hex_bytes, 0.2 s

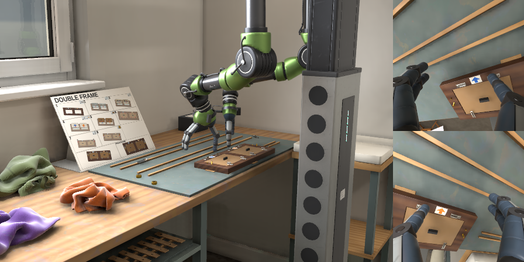R 140 441 1958, 2 99 17, 10 -17 98, 112, tips 0 -65 145, 12 64 147, -12 64 146. L 16 440 1784, -15 99 -8, 90 17 41, 112, tips 0 65 145, 12 -64 147, -12 -64 147. Base. Camera 508, 0 21 98, 100 0 0

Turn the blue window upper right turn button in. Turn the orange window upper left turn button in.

8058048008008008001D48008008008008008008008008008028007FD8008008001BD800800800800800800800800800800800800
